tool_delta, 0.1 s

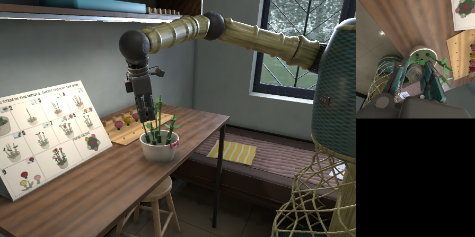R -102 284 829, 10 96 25, -29 -21 93, 36. Camera 493, 1 34 94, 100 -2 0

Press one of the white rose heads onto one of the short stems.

R497502502500500500464
